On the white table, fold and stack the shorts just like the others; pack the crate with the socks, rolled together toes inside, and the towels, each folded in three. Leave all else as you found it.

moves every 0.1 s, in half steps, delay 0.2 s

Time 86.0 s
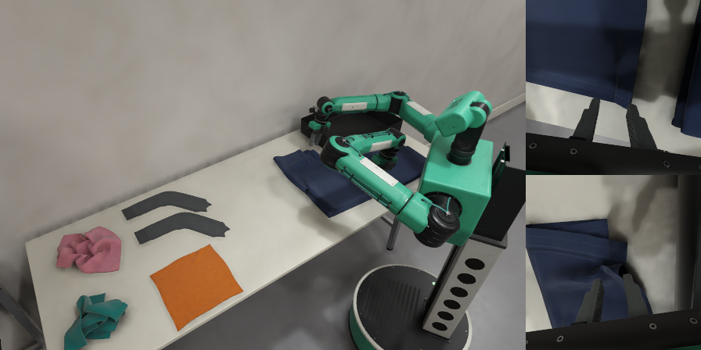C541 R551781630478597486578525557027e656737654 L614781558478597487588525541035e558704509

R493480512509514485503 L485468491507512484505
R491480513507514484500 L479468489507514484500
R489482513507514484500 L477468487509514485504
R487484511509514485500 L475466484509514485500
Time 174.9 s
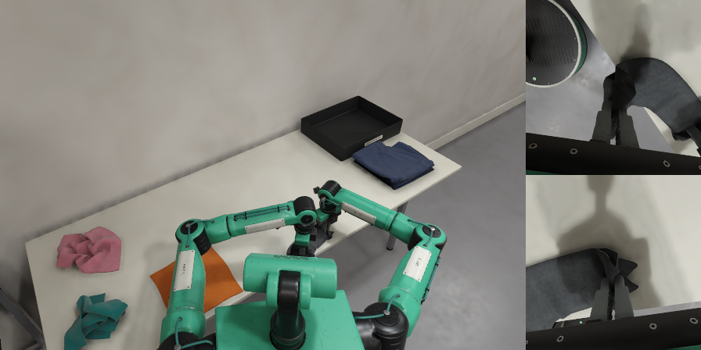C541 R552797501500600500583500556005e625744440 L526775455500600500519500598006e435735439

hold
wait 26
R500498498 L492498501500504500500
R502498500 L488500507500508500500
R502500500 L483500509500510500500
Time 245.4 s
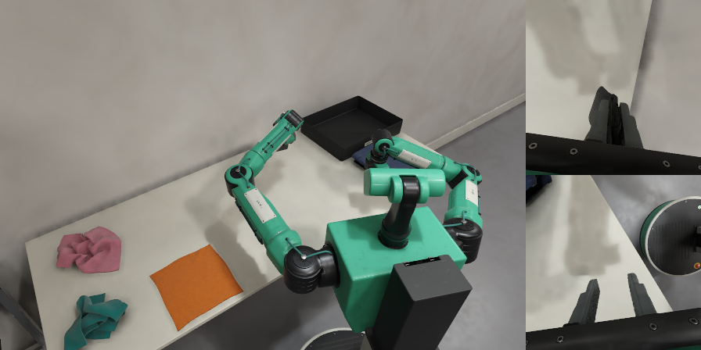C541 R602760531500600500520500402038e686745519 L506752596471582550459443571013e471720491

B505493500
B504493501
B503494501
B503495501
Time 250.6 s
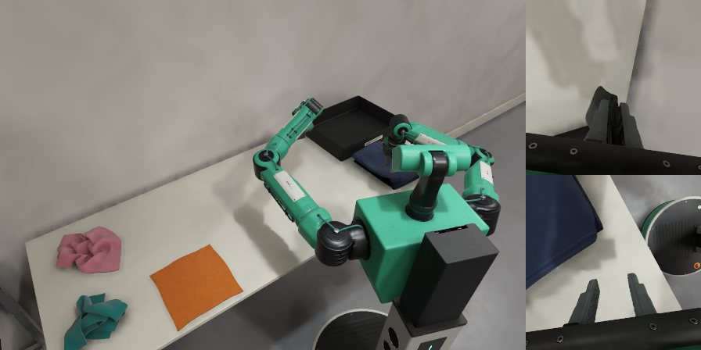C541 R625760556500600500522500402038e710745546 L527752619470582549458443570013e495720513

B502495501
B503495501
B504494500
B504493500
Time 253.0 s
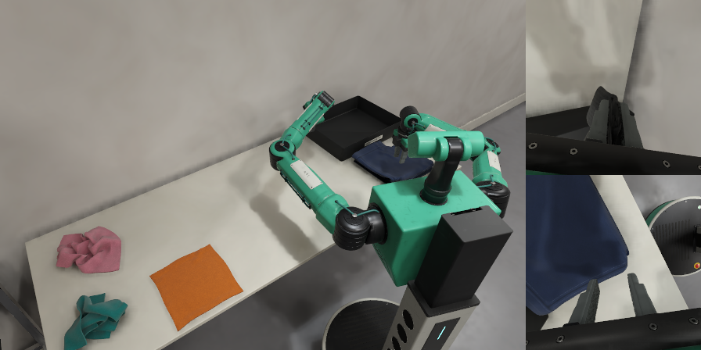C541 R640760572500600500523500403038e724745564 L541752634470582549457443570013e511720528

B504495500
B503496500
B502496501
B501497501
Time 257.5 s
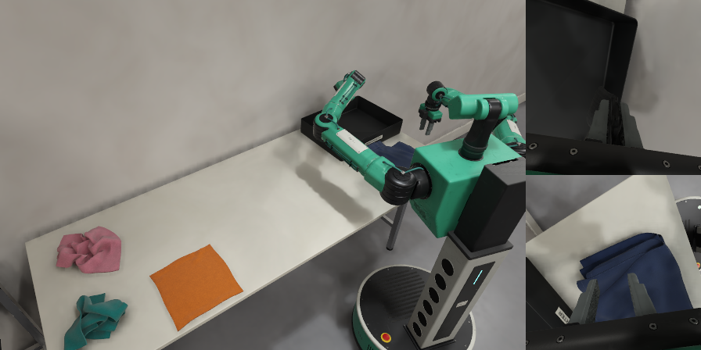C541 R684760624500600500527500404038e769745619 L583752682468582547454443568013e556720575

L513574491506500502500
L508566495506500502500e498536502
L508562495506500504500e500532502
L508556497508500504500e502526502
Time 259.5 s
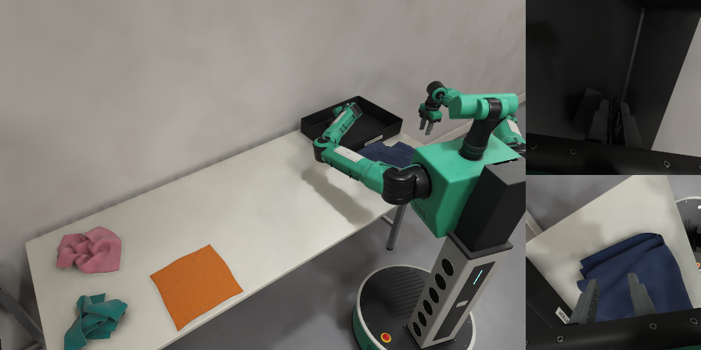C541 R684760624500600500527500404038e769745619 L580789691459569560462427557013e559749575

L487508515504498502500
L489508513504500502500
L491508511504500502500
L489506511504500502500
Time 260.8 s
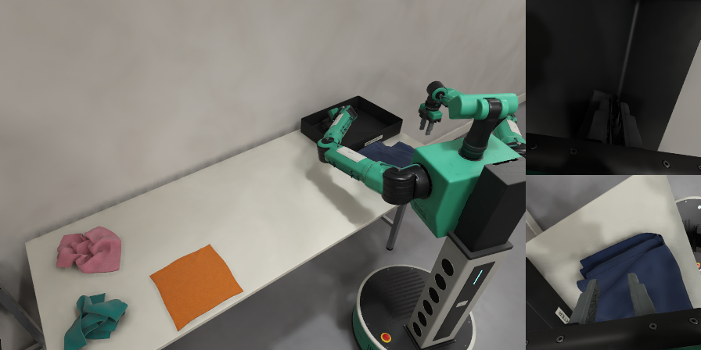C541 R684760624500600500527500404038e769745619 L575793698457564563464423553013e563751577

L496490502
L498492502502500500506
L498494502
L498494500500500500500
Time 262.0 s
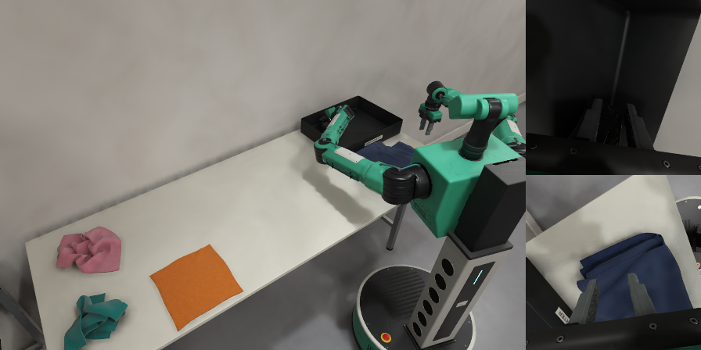C541 R684760624500600500527500404038e769745619 L571792696457564564464423553030e560751575

L481498485
L485494487500500500503
L491486485498500498500
L495476482494500498500
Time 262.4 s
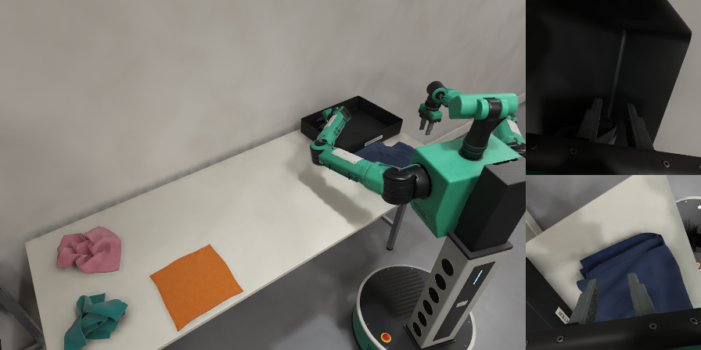C541 R684760624500600500527500404038e769745619 L566791693457564564464423553033e554750571

L501460478494502498500
L506448474494502500500e486470497
L508444472494502500500
L512444475492502497503
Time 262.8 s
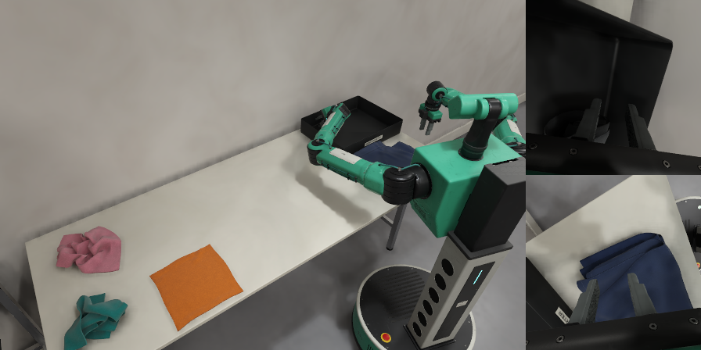C541 R684760624500600500527500404038e769745619 L565786689458567562464426556033e552748570

L515452479486506495500
L517456481482508495500
L521460483480510495500
L525460486478510495500
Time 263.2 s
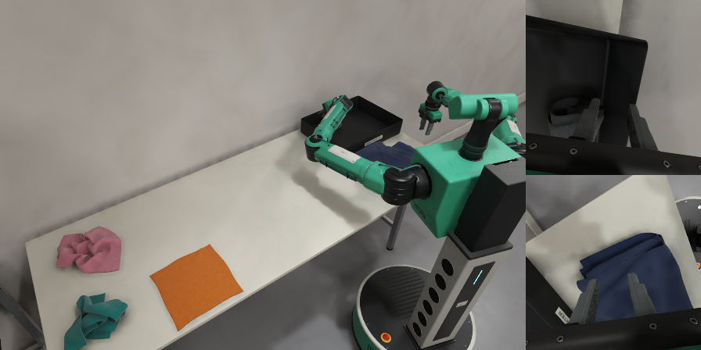C541 R684760624500600500527500404038e769745619 L568774684462573557465432564036e549741569

L529460488478510495500
L533462488478510495503e527468524
L537462490480510495500e529464524
L539462492480510495503e534468526
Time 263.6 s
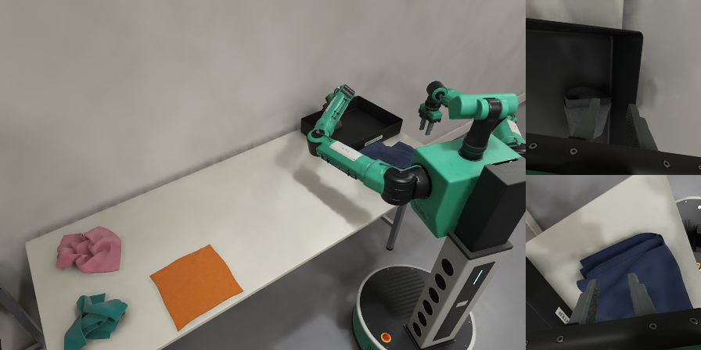C541 R684760624500600500527500404038e769745619 L573767682468581549467442575036e551737571

L542464495478510493500
L540466495480510495500
L526478496488506497500
L510490497
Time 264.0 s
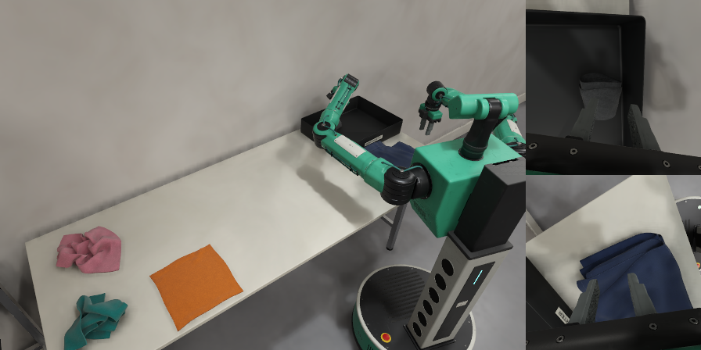C541 R684760624500600500527500404038e769745619 L581760681475589538471456585040e557730576

hold
hold
L503496484496516502500
L508496468492530505500
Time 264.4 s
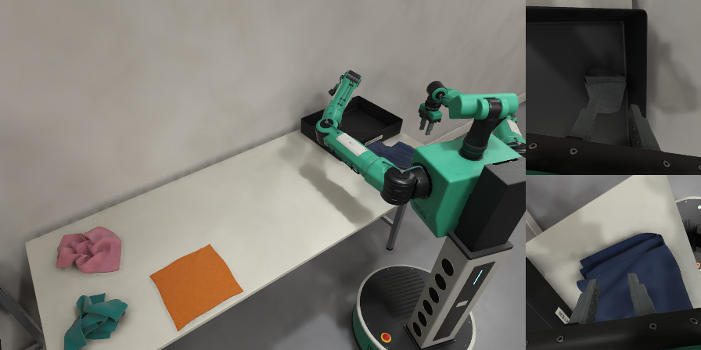C541 R684760624500600500527500404038e769745619 L584758681476591535472459587040e560728578

L509496460490536507500
L508496462488538507500
L510494463488538505500
L512496463490538505500
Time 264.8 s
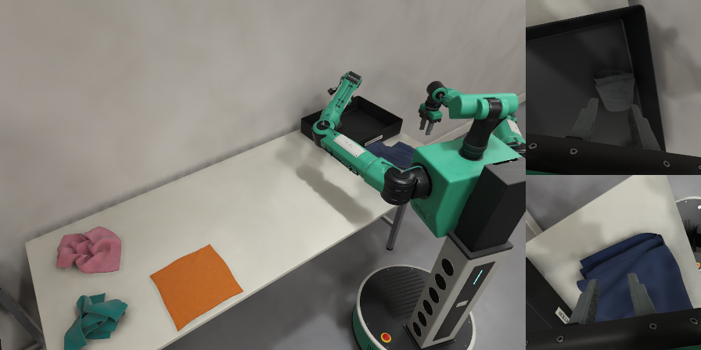C541 R684760624500600500527500404038e769745619 L585758675480592534493463593040e556728575

L512496463490536505500e483494487
L510496463488536507500
L510494465488536507500
L510498463488538507500
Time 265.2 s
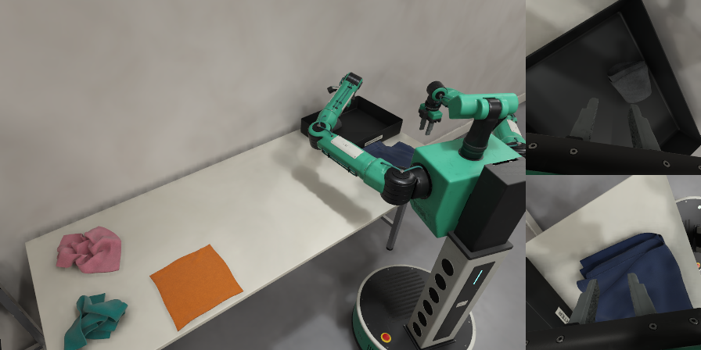C541 R684760624500600500527500404038e769745619 L588757667485594531523472593040e551727571

L510498465490538505500
L512498463490538505500
L510498463490536507500
L512498465488536507500
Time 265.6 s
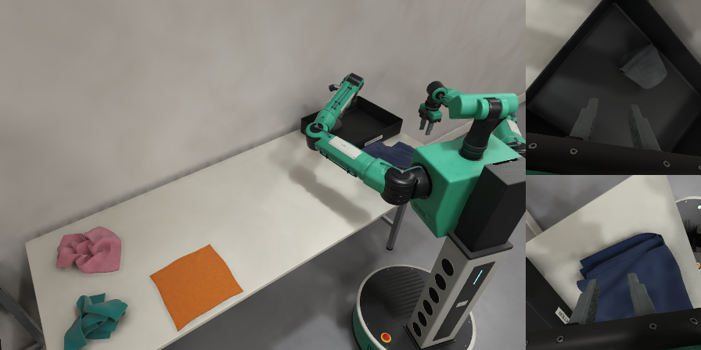C541 R684760624500600500527500404038e769745619 L590757660488595528549481585040e547727569

L512498465488538507500
L512496465488538505500e493492492
L510496465490536505500
L512496465490536507500
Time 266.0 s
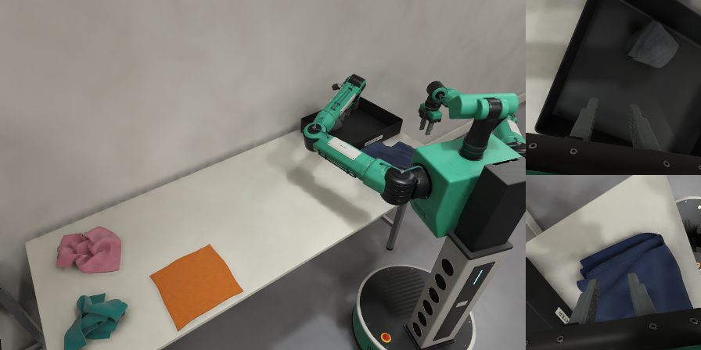C541 R684760624500600500527500404038e769745619 L592757653490597523569490572040e546727567

L514496465490536507500
L514498465488538507500
L512500467488538505500
L512500467490536505500
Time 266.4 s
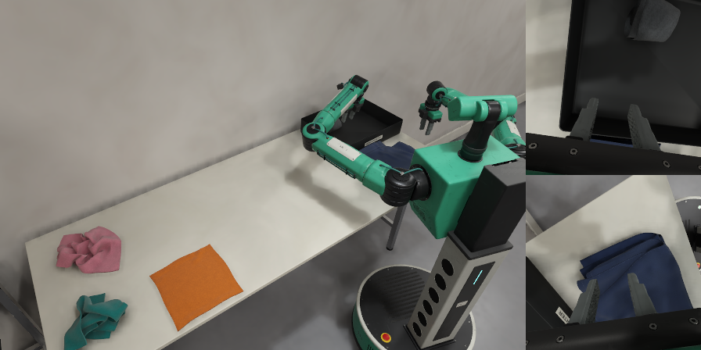C541 R684760624500600500527500404038e768746619 L595757646491598518588500548040e544725565

L512498467492536503500
L514498467494538504500
L516498469494536502500e492498494
L516500469496536502500e491496491
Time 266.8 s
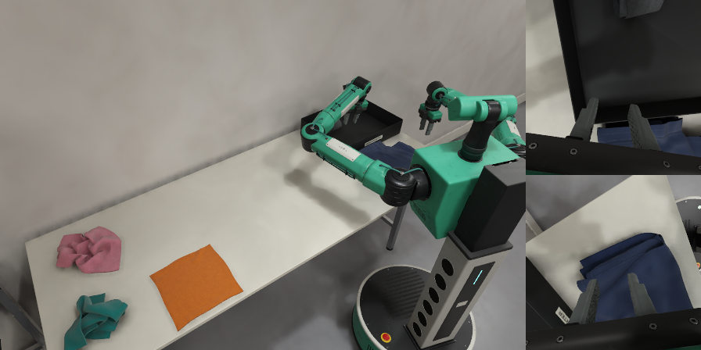C541 R684760624500600500527500404038e768746619 L597757640491599514596505526040e543725564

L516500469496536500500
L514504467494538500500
L514498471494536500500
L514498469496536502500
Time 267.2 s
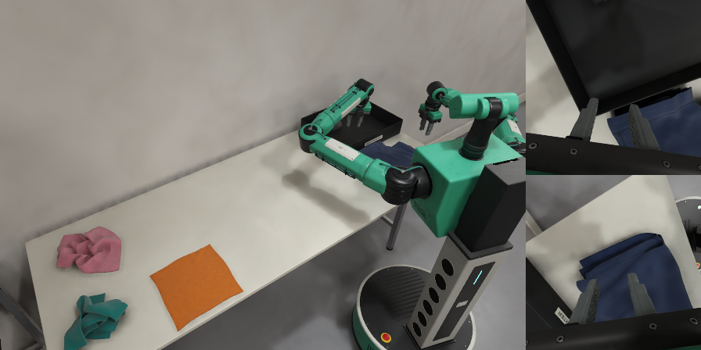C541 R684761624500600500527500404038e769745619 L600757634494599513600506500040e541725562

L514500469496536502500
L516500469496538502500
L516502469496538500500
L514502469496536500500
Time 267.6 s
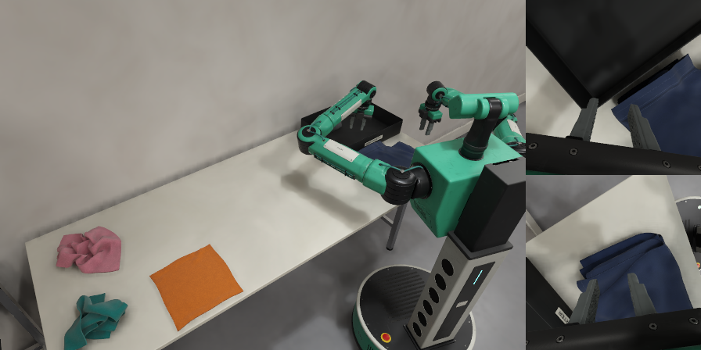C541 R684760624500600500527500404038e769745619 L603757628497599511596506473040e539726561

L514502469494536502500
L516500469494536502500
L518502471496538500500e496498496
L516502471496538500500e498484496
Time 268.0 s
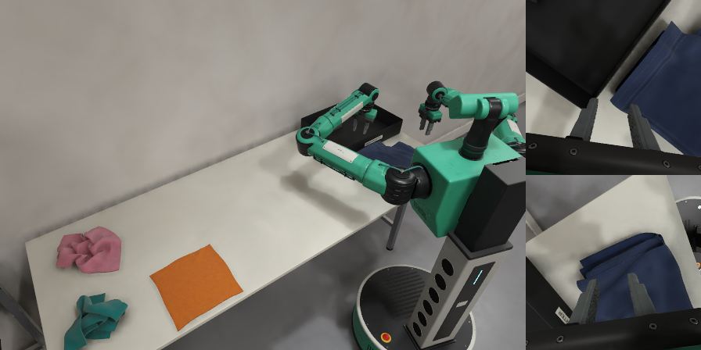C541 R684760624500600500527500404038e769745619 L607758621499600508583505445040e538727560

L514502469496536502500e496474494
L514500469496536502500e500484498
L516502471496536500500e500498500
L516504471496536500500
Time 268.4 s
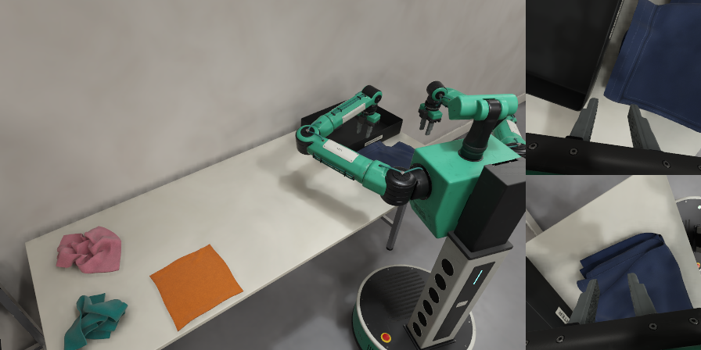C541 R684760625500600500527500404038e769745619 L610759616499600506568504427040e537724559

L516502471496538502500
L516504471496538502500
L516502471494536502500
L514502473494534500500
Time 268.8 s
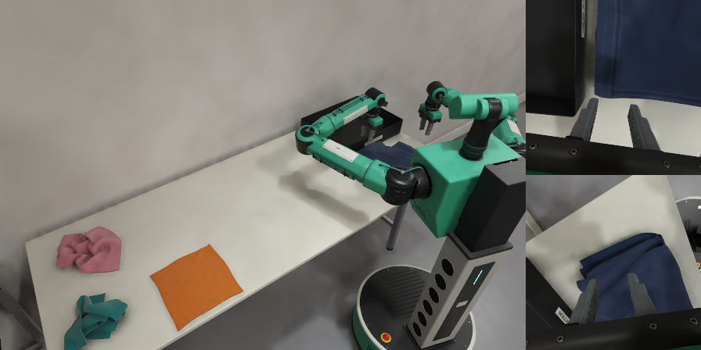C541 R684760624500600500527500404038e769745619 L613760609500600502543502410040e537724559

L509502483498522500500
hold
hold
hold
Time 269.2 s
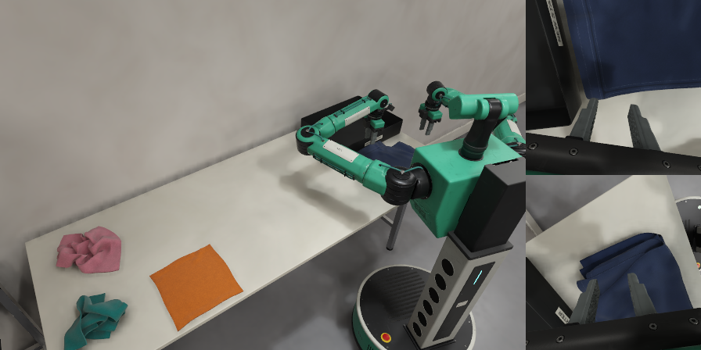C541 R684760624500600500527500404038e769745619 L615761606500600500527500404040e537725559

B500501500
B499504501
B497509502
L498498496500500500500 B495514502
B493518503
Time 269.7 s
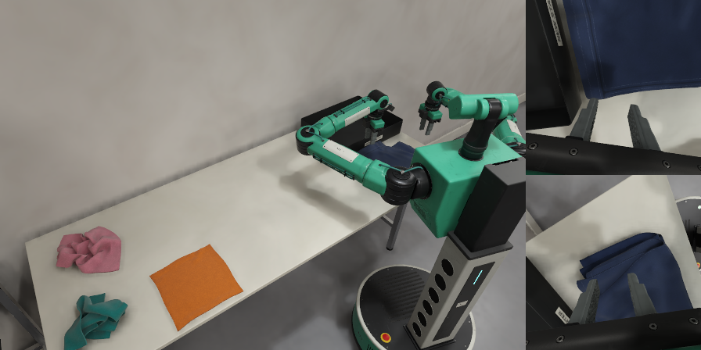C541 R683761624500600500527500404038e767745618 L614761605500600500528500404040e536725558

B491523505
B489527506
B488532506
B487536507
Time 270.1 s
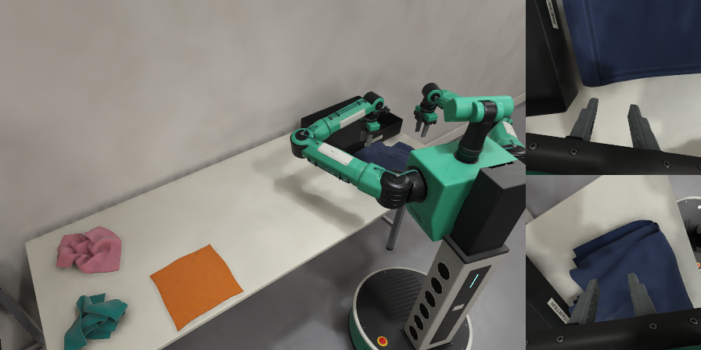C541 R674760619500600500529500404038e757745613 L606761599500600500529500404040e527725550

B485541508
B483545509
B481548509
B480551510
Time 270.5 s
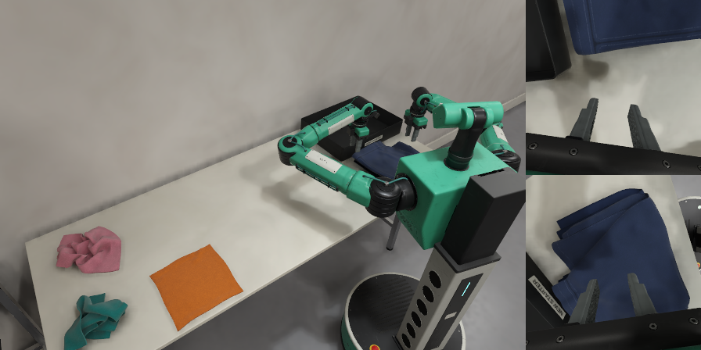C541 R661761610500600500530500405038e745745607 L593761589500600500530500405040e516725540

B479555511
B478558512
B477561512
B476563513
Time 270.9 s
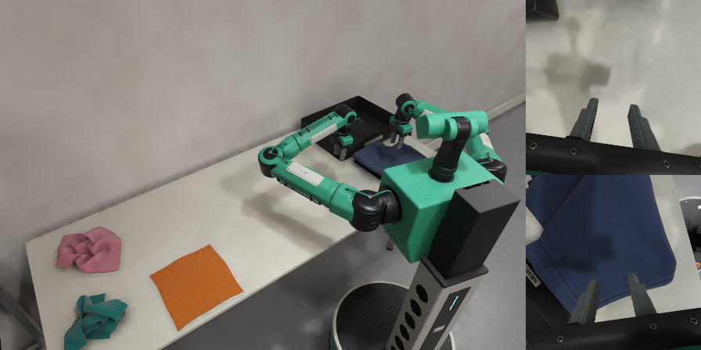C541 R636760594500600500533500406038e718745592 L569760570500600500534500406040e491725516

B475565513
B474567513
B473570514
B473571514
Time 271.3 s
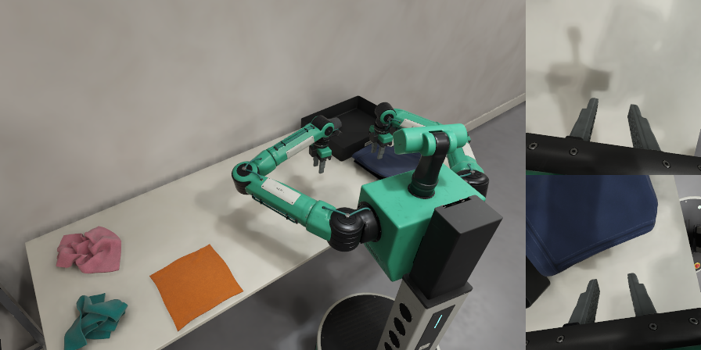C541 R610760575500600500537500407038e691745576 L543761549500600500537500407040e468725491

B473571514
B472572514
B472573515
B472573515
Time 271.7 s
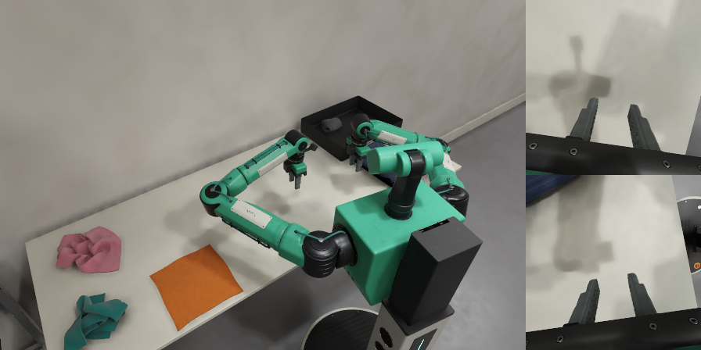C541 R581760552500600500541500409038e662745557 L516761524500600500541500409040e442725463

B472573515
B472572514
B473571514
B473570514
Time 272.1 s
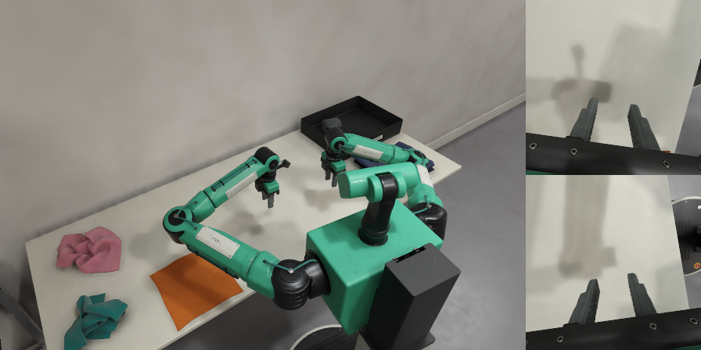C541 R552760528500600500545500410038e633745536 L488761497500600500545500411040e418725433

B474569514
B474567513
B475565513
B476563513
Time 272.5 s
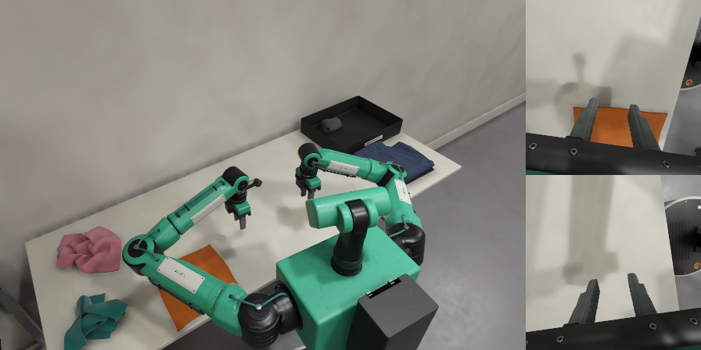C541 R526760504500600500548500412038e607745516 L463761470500600500548500412040e396725404

B477560512
B478557511
B480554510
B481550510
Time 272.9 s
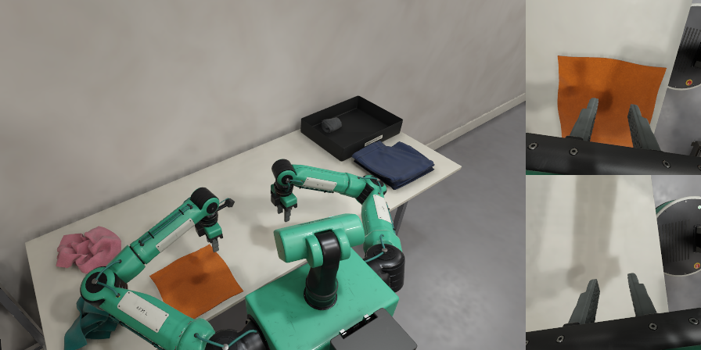C541 R506760484500600500551500414038e590745501 L445761449500600500551500414040e382725384

B482547510
B484543509
B485539507
B487535507
